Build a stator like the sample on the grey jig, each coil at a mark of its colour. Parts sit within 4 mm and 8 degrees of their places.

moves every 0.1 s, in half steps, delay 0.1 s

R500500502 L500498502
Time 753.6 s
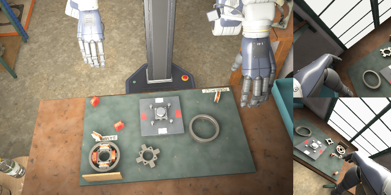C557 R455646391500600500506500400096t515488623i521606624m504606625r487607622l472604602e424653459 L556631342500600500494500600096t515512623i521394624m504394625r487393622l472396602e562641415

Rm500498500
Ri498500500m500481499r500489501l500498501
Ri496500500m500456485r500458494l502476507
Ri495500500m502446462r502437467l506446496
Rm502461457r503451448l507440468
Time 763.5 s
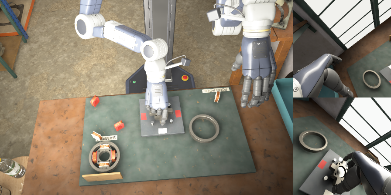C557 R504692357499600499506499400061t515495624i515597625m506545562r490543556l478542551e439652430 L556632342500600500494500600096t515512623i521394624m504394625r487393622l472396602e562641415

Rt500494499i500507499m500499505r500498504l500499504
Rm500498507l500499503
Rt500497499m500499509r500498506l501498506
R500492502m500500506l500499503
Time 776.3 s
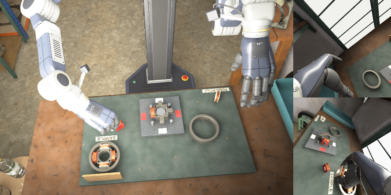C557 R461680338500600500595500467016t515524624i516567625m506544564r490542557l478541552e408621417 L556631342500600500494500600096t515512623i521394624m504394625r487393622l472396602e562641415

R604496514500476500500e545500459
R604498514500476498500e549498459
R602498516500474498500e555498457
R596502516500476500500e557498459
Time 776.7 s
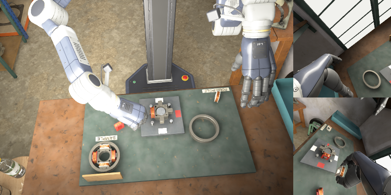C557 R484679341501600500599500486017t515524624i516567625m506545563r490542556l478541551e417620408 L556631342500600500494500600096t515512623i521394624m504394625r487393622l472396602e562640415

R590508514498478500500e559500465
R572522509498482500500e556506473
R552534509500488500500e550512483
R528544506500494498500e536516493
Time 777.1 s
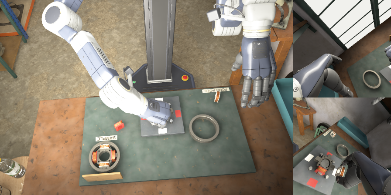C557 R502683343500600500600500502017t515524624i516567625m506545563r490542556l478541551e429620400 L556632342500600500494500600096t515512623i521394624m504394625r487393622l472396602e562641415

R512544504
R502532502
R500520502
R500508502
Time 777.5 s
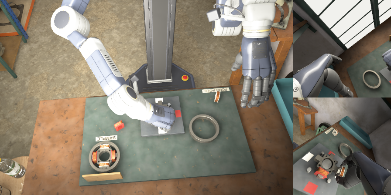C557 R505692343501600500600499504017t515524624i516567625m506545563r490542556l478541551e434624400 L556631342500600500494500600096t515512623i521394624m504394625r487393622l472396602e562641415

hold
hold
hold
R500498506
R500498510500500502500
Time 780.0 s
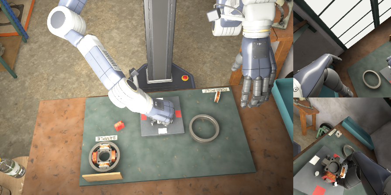C557 R504692349500600500600500504022t513521624i514572626m506545563r489543556l478542551e430626403 L556631342500600500494500600096t515512623i521394624m504394625r487393622l472396602e562641415

Rt502495500i500503499m500499507r500499505l500499503
Rt501498500m500500506r500499503l501498505 Li499500500m500510500r500504501
Rt500501500m500500505r500501505 Li497500500m500534493r500524499l501512505
Rt500503500l500500502 Li495500500m501554471r501557481l505543504
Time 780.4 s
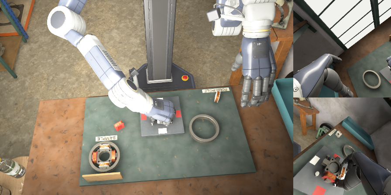C557 R504692350500600500600500504030t515515624i515576625m506544571r490541561l478540556e430626403 L556631342500600500494500600096t515512623i520394624m504401625r487396622l472396603e562641415

Rr500501503l500500502 Li495500500m502547457r502558455l507562480
Rr500500502 Lm502525463r503536451l505548456
Lr501510470l502519460
Rr500499501 Lm500502493r501501490l501501477
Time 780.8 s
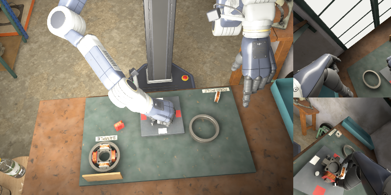C557 R504692349500600500600500504028t515517624i514576625m506544574r490541565l478540559e430626403 L556631342500600500494500600072t515512623i515395624m506456581r490460575l479462574e562641415

Rr500499501 Lm500500495l501500495
Lr500499495l500500496
Lr500499496l500500498
Lt500499500i500502501l500499498
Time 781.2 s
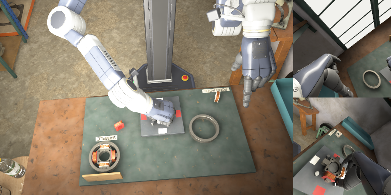C557 R504692349500600500600500504028t515517624i514576625m506544574r490540566l478540559e430626403 L556631342500600500494500600072t515512623i515395624m506456575r490460568l479461561e562641415

R500494502 L502504506t500491502i500515502r500500499
R500484502t500502500 L502512512500502500500t500488501i500517501
R494466506 L502528520500506500500t500486501i500513500
R486448510500502500500t500501500e474478500 L503544530500510500500t500489500i500510500
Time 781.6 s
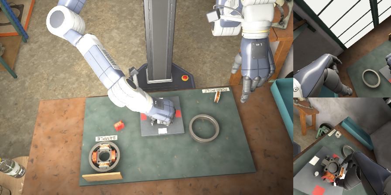C557 R504690349500600500600500504027t515518624i514576625m506544574r490540566l478540559e429626403 L556634344500600500495500600054t515502625i515411625m506456575r490460566l479461560e562642416

R470434515500506500500e456472507 L505562540500512500500t500489500i500511500
R454422523500510500500t500499500e442476521 L505574548498514500500t500489500i500505500
R435426531500512500500e431480535 L503580552500516500500t500490500i500505500
R419440537500514500500e427484549 L505582552500516500500t500497500i500506500m500500499l500500499
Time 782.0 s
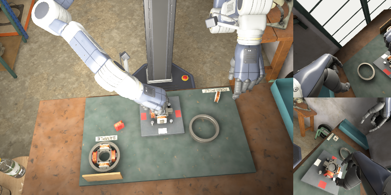C557 R496675353500600499600500498027t515518624i514576625m506544574r490540566l478540559e419621406 L557649352500600500505500600035t515488625i515420625m506456575r490460566l479461560e563651429

R413460541502516500500e431492563 L507584552500516502500t501487498i502518497m500500497r500500497l500500498
R413478541502516500500e441500569 L505584552500516502500t500500499i500502500m500501500r499500500l500501500
R413492541502516500500e449504573 L507584552500514500500t499501500i499494501m500500501r500500501l500500501
R413498539502516500500e455506577 L507584552500514500500t499504501i499491501
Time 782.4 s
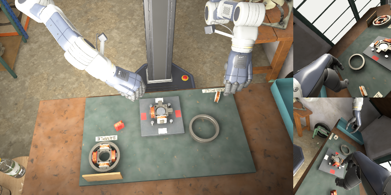C557 R476667362500600500599499486027t515518624i514576625m506544574r490540566l478540559e403619420 L558668364500600500518500598023t516481624i516429625m506457573r490460565l479461559e564659450

R413498539500516500500e461504579 L507576546500514500500
R413500541500516502500 L505564540500512500500
R413500541502516502500 L503548530500510500500
R413498539502516500500 L504532520500506500500
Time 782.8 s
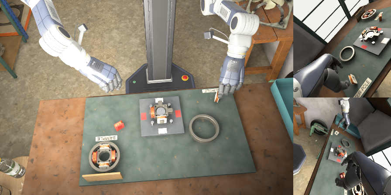C557 R457667371500600499596500473027t515518624i514576625m506544574r490540566l478540559e394620439 L559683373500600500527500596029t515484625i515423625m506456574r490460566l478461560e562661467

R413500539500516500500e485496580 L502516512
R413500541500516502500 L502506506
R421498537502514502500
R433498531502512500500
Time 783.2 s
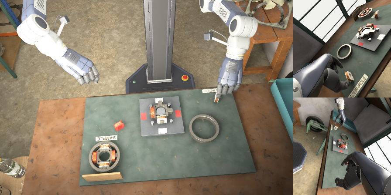C557 R437667379500600500592500461027t515518624i514576625m506544574r490540566l478540559e391620458 L559687375500600500529500596029t515483625i515423625m506456574r490460566l478461560e562661472

R452504523500510500500 L502498500
R470508515500506500500
R486506508
R496502504
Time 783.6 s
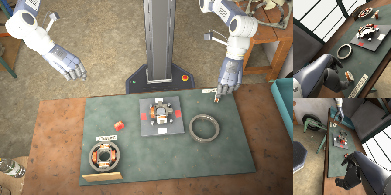C557 R427668384501600500590499455027t515518624i514576625m506544574r490540566l478540559e392621468 L560687375500600500529500596029t515483625i515423625m506456574r490460566l478461560e562661471

R502500502
hold
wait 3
R502498500 L502500504
hold
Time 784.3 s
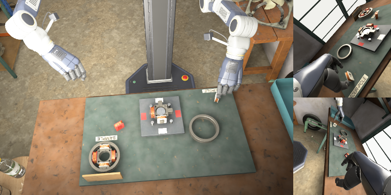C557 R427669384500600500590500456027t515518624i514576625m506544574r490540566l478540559e392621468 L559687375500600500529500596029t515483625i515423625m506456574r490460566l478461560e562661471

hold
hold
L502504502
L502510502500502500500
L502522502
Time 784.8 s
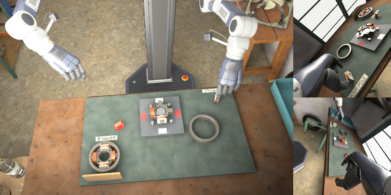C557 R427669383500600500590500456027t515518624i514576625m506544574r490540566l478540559e392621468 L560687375500600500529500596029t515483625i515423625m506456574r490460566l478461560e562661472

L502532500
L502536502
L502534502t500494500i500504500
L502526502t500487500i500512500
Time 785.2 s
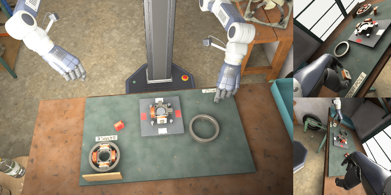C557 R427669383500600500590500456027t515518624i514576625m506544574r490540566l478540559e392621468 L560695375500600500530500595029t515483625i515423625m506456574r490460566l478461560e562661473

L502516502t500487500
R502498502 Lt500498500i500503500
Lt501493497i501506498m500500499r500500498l501500499
Lt502484495i502515496m500500497r500500497l501500497
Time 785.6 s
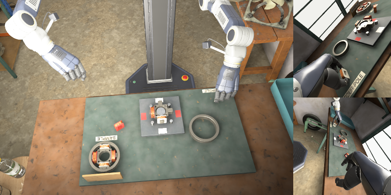C557 R427669384500600500590500456027t515518624i514576625m506544574r490540566l478540559e392621468 L560697375500600500530500596018t515476625i515430626m506456574r490460566l478461560e561661474

Lt502479494i503519494r500500497
Lm500500497r500500497l501500497
Lt502479494i503520494m500500497r500500497
L498500502500502500500i502520494m500500497r500500497l500500498
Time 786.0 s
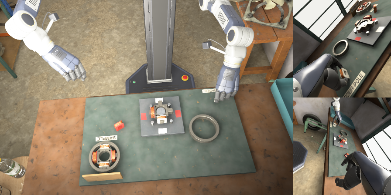C557 R427669383500600500590500456027t515518624i514576625m506544574r490540566l478540559e392621468 L560698375500600500530500596016t515474624i516431625m506456571r490460562l479461556e561661474

L492492502500506500500m500500497r500500497l500500498
L482478500500512500500
L464456497498524500500m500500497r500499497l500499498
L444440497500534502500
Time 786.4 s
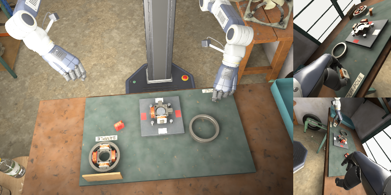C557 R427669383500600500590500456027t515518624i514576625m506544574r490540566l478540559e392621468 L556694375500600500536500593016t515474624i515431625m506456567r491460559l479461554e562661473

L428436495500544502500m500500497l500499498
L418440495500552500500r499499499
R502498502 L412458494500556500500
L410476494500556502500m500499499r499499499l500499499
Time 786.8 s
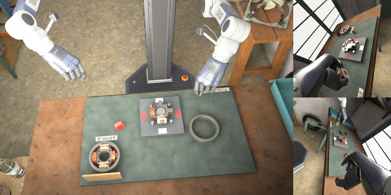C557 R427669383500600500590500456027t515518624i514576625m506544574r490540566l478540559e392621468 L539681374500600500567500574016t515474624i515431625m506456564r490459557l479459552e563661463

L412488494500556502500
L412496494500554500500
L414498495500554500500r500499499
L418498495500552502500
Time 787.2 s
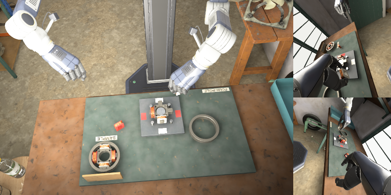C557 R427669383500600500590500456027t515518624i514576625m506544574r490540566l478540559e392621468 L519679372500600500592500539016t515474624i515431625m506455563r490458556l478458551e563659449

L430502497500544502500
L446508499500534502500
L466520499500522502500
L482534500500510502500
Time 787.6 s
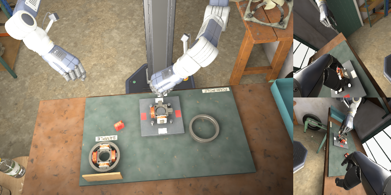C557 R427669383500600500590500456027t515518624i514576625m506544574r490540566l478540559e392621468 L504681371500600501600500509016t515474624i515431625m506455563r490457556l478458551e560655436

L494542502500504500500
L500544502
L502534502
L502520502
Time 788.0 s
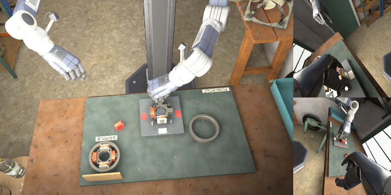C557 R427669383500600500590500456027t515518624i514576625m506544574r490540566l478540559e392621468 L503690371500600501600499505016t515474624i515431625m506455563r490457556l478458551e559655436

L502508502
hold
hold
hold
L502498500498500502500
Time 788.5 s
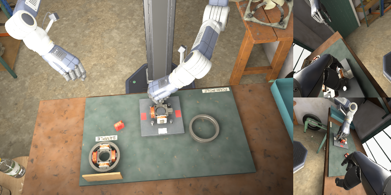C557 R427669383500600500590500456027t515518624i514576625m506544574r490540566l478540559e392621468 L503692371500600501600500505016t515474624i515431625m506455563r490457556l478458551e559655437

L504498494
L504500492
L504500490
L502498490
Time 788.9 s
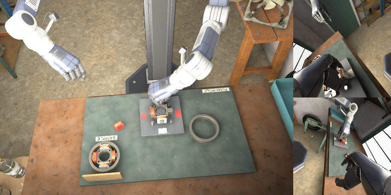C557 R427669383500600500590500456027t515518624i514576625m506544574r490540566l478540559e392621468 L503692369500600500600500505016t515474624i515431625m506455563r490457556l478458551e559655436

L502496490
L502498490
L502498490
L502498492
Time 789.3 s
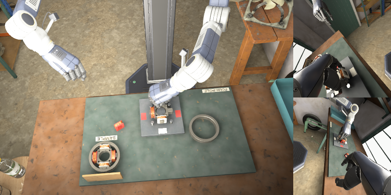C557 R427669383500600500590500456027t515518624i514576625m506544574r490540566l478540559e392621468 L503692367500600500600500505016t516475624i515431625m506455563r490457556l478458551e559654434

L502498492
L502498494
hold
L500498500
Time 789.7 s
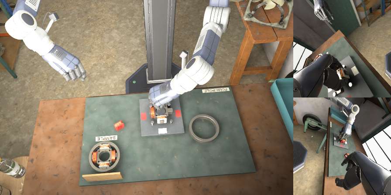C557 R427669383500600500590500456027t515518624i514576625m506544574r490540566l478540559e392621468 L503692365500600500600500505016t516475624i515431625m506455563r490457556l478458551e559653432

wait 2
L502498500t500486497i502513497
Lt500497499i500503499
Lt500501500i500499500
L502500500t500502500i500498500
Lt500503500i500497500
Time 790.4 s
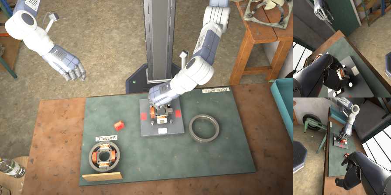C557 R427669383500600500590500456027t515518624i514576625m506544574r490540566l478540559e392621468 L503692365500600500600500505019t516476624i515430625m506455563r490457556l478458551e559653432

L502498500t499505500i500496500m500500501r500500501l500500501
Lt498504500m500501505r500500503l500501504
L502492502t498507500i499493500m500501507r500501504l500501503
L502482502t498506500m500501507r500502507l501503504
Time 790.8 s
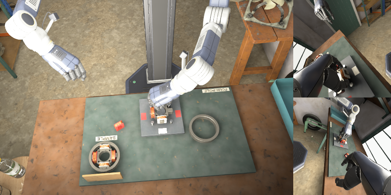C557 R427669383500600500590500456027t515518624i514576625m506544574r490540566l478540559e392621468 L503692364500600500600500505025t516481624i515426625m506456566r490458558l478459553e559653432

L496468500500496498500t499503500i500498500m500500505l501502503
L486456496500494498500t500499500m500500504r500501505l500500502
L468460487500488500500r500500502l501500502
L450476479500480500500r500500502
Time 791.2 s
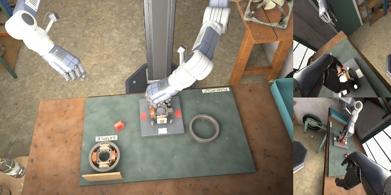C557 R427669383500600500590500456027t515518624i514576625m506544574r490540566l478540559e392621468 L501684363500600500600500509030t515484624i515422625m506456573r490460565l478461557e558652430

L433488469500472500500l501500502
L419494463500466502500
L413498458500464502500
L411500458498464500500l500500501
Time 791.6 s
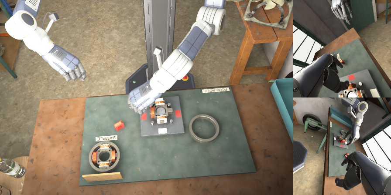C557 R427669383500600500590500456027t515518624i514576625m506544574r490540566l478540559e392621468 L485682355500600501595500531029t515483624i515422625m506456574r490460566l479461559e551648425

L419506463498468500500
L432514471498472502500
L452518479498478502500
L472516488498486500500
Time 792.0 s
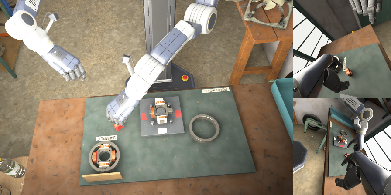C557 R427669383500600500590500456027t515518624i514576625m506544574r490540566l478540559e392621468 L467685347500600501585500552029t515483624i515422625m506456574r490460566l479461560e540640419

L488510494
L496504500
hold
hold
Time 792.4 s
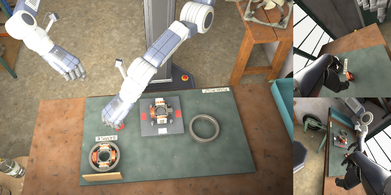C557 R427669383500600500590500456027t515518624i514576625m506544574r490540566l478540559e392621468 L464687346500600500583500556029t515483624i515422625m506456574r490460566l479461560e537637418

L504504502
L502510502
L502522502
L502530502500502500500
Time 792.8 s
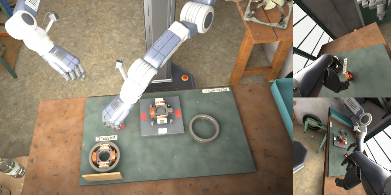C557 R427669383500600500590500456027t515518624i514576625m506544574r490540566l478540559e392621468 L464689346500600500583500556029t515483624i515422625m506456574r490460566l479461560e537637418

L502534502500504500500
L502532502498504502500t500496500i500504500
L502524504t500488500i500511500
L502514504i500511500
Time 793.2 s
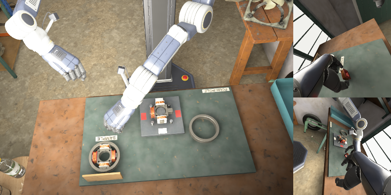C557 R427669383500600500590500456027t515518624i514576625m506544574r490540566l478540559e392621468 L465696346500600500584500554026t515481624i515425625m506456574r490460566l479461560e536637418

L502506502t500490500i500510500
Lt501496499i501504499r500500499
Lt501488497i502511497m500500497r500500497l500500498
Lt502480493i503519494l501500497
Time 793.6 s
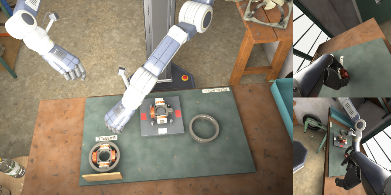C557 R427669384500600500590500456027t515518624i514576625m506544574r490540566l478540559e392621468 L464697346500600500584501554017t515476625i515430625m506456574r490460566l479461559e536637418

Lm500500497r500500497
L502500504t501478494i502521494m500500497r500500497l501499497
L504498504m500500497r500500497
L510490506500496500500t502479494m500500497r500500497l500500498
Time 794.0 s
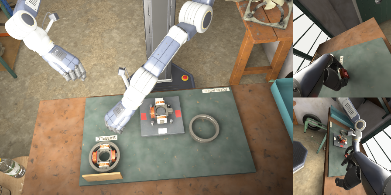C557 R427669383500600500590500456027t515518624i514576625m506544574r490540566l478540559e392621468 L464698346500600500584501554016t515474624i515431625m506456569r490460562l479460556e536637418

L522478506500490500500m500500497r500499497l500500498
L538458509500480500500
L556440515500470500500m500500497r500499497l500499498
L572434519500460500500
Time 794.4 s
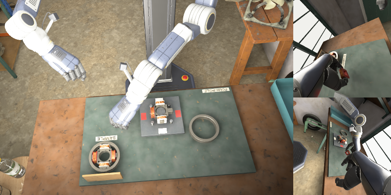C557 R427669383500600500590500456027t515518624i514576625m506544574r490540566l478540559e392621468 L470691347500600499578501563016t515474624i514431625m507456566r490459558l479460553e540642422

L582440519500454500500
L586458519502450500500m500499498r500499499l500499499
L586476519502450500500
L588488520500450498500
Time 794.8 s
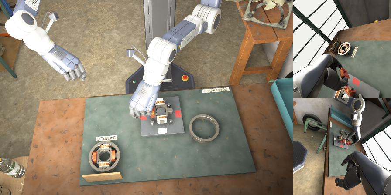C557 R427669384500600500590500456027t515518624i514576625m506544574r490540566l478540559e392621468 L488680351499600499551501586016t515474624i514431625m507456563r490458556l478459551e548651431

L588496522500450498500r499499499
L586498521502450500500
L582500519502452500500
L572504515500460498500
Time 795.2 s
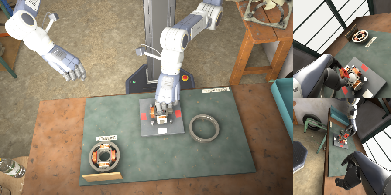C557 R427669383500600500590500456027t515518624i514576625m506544574r490540566l478540559e392621468 L507679356499600499515501599016t515474624i514431625m507455563r490457556l478458551e553656441

L556510513500470498500
L536522509500480498500
L520534506500488500500
L510544504
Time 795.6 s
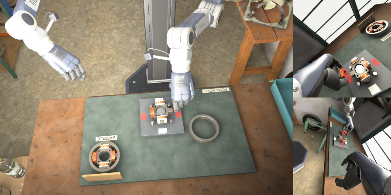C557 R427669383500600500590500456027t515518624i514576625m506544574r490540566l478540559e392621468 L517683358500600499495501600016t515474624i514431625m507455563r490457556l478458551e556658447

L504546502
L502534502
L502520502
hold
